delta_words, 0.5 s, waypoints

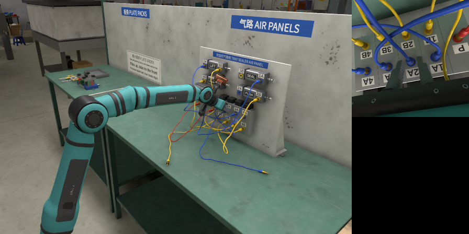R 264 565 1352, 63 60 49, -61 0 79, 28. Base. Camera 1597, 0 41 91, 100 0 0

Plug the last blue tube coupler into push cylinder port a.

R left 113 up 63 near 88
